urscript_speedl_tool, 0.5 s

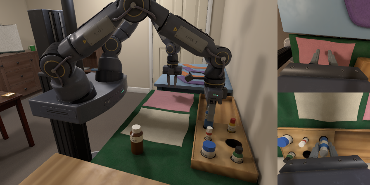R 257 333 577, 0 100 0, 25 0 97, 31. L 192 359 1014, 0 100 0, 93 0 -36, 28. Base. Camera 418, -1 37 93, 100 4 0

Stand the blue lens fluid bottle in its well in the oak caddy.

speedl(in_tool([0.000, 0.000, 0.020, 0.00, 0.00, 0.00]), a=5) # right
rq_move(197) # right
speedl(in_tool([0.000, 0.000, 0.000, 0.00, 0.00, 0.00]), a=5) # left
rq_move(190) # left
set_base([0.000, 0.000, 0.000])
